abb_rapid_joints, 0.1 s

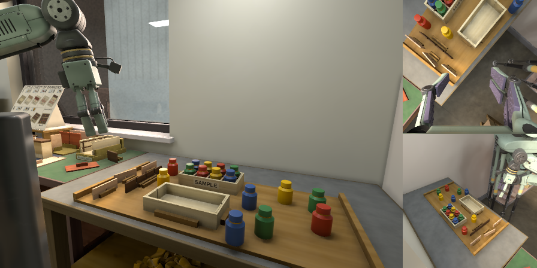R joints -32 109 51 118 55 100 0, 492 -225 238, 0 -22 -98, -98 18 -4, 84. Torso joints 549. Base. Camera -75 -218 310, 88 -44 -17, -45 -89 2
MoveAbsJ [-31.8,108.5,51.0,118.2,54.9,99.8,0.4], vmax, fine, tool0;
g_MoveTo 84.5;
Set_torso [549.3];
Set_base [0.0,0.0,0.0];

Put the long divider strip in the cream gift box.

MoveAbsJ [-32.8,107.1,53.7,119.8,60.4,93.8,-4.5], vmax, fine, tool0;
g_MoveTo 49.1;
